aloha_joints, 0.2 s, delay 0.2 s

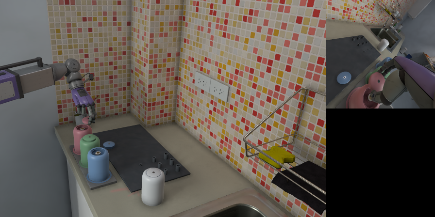R joints 0 94 116 -37 -98 96, 644 -110 176, 1 -1 -100, -16 -99 1, 48, tips 15 14 122, 24 77 123, 6 76 123, -8 28 64, -17 31 56. Torso joints 656. Base. Camera -36 -1105 746, 70 59 -40, 66 -75 5
[-0.004, 1.637, 0.116, -0.651, -1.717, 1.668, 0.51, 0.015, 0.014, 0.122, 0.024, 0.077, 0.123, 0.006, 0.076, 0.123, -0.008, 0.028, 0.064, -0.017, 0.031, 0.056, 0.656, 0.000, 0.000, 0.000]

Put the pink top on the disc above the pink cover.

[-0.053, 1.641, 0.105, -0.643, -1.755, 1.703, 0.35, 0.015, 0.027, 0.120, 0.023, 0.070, 0.122, 0.006, 0.069, 0.121, -0.008, 0.028, 0.064, -0.016, 0.031, 0.057, 0.656, 0.000, 0.000, 0.000]
